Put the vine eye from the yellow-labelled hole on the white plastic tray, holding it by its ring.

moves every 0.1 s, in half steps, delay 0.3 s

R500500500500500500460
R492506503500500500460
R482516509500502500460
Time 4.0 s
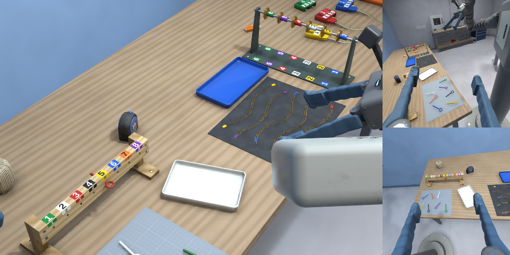C540 R547632411427560534544503590124e660644398 L446645353581522555548529417124e430695277

R462534516499502498460
R441552525499504496460
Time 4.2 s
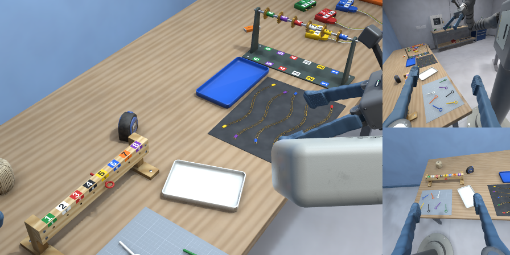C540 R547632411427560534544503590122e660644398 L446645353581521555548529417124e430695277

R423568534499504496466
R411578538499506496500
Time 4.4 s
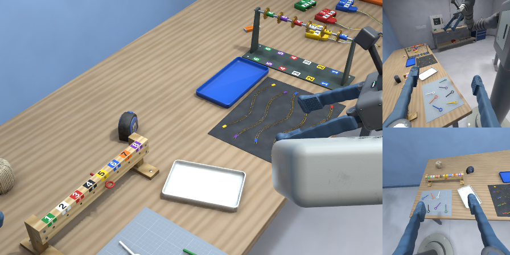C540 R543635413428560534545503589084e658645399 L446645353581522555548529417124e430695277

R406584541499506496500
R403586541499506496500
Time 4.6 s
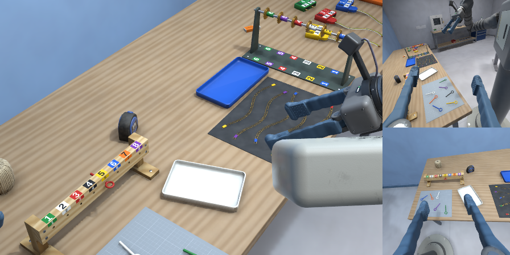C540 R537641415429562535546503589058e653647402 L446645353581522555548529417124e430694277

R401586542499506496500
R401586542500506497500
